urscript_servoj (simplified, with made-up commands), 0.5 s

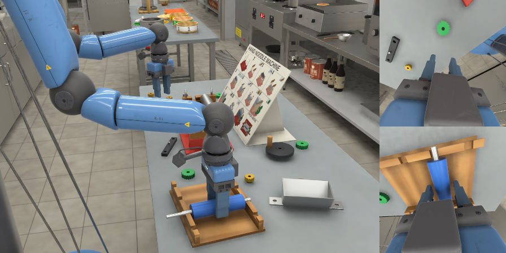R joints 29 8 78 0 -86 -23, 434 -412 40, 0 0 -100, -11 -99 0, 52. L joints 2 13 83 0 -96 -70, 517 234 103, 0 0 -100, -93 -38 0, 36. Torso joints 831. Base. Camera 103 -1089 600, 33 84 -42, 92 -38 -4
right: servoj([0.5078, 0.1478, 1.3551, 0.0006, -1.5027, -0.3937])
right: rq_move(114)
left: servoj([0.0400, 0.2246, 1.4513, -0.0037, -1.6741, -1.2225])
left: rq_move(157)
set_torso([0.831])
set_base([0.000, 0.000, 0.0000])

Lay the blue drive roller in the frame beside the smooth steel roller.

right: servoj([0.5071, 0.1478, 1.3558, 0.0005, -1.5039, -0.3929])
right: rq_move(216)
set_base([0.000, 0.000, 0.0002])
